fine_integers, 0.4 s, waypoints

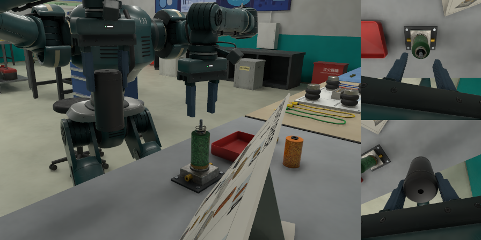R 466 -206 267, 0 -1 -100, 2 -100 1, 56. L 494 12 184, 0 0 -100, 0 -100 0, 51. Base. Camera 1022 -421 381, -78 55 -31, 57 82 1
46644,-20624,26659,31352,242,37,5625,49366,1224,18419,31367,50,38,5057,0,0,0

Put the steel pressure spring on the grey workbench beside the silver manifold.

46659,-20585,26701,31341,251,36,4637,49373,1192,14091,31354,59,48,3857,-10,1,0
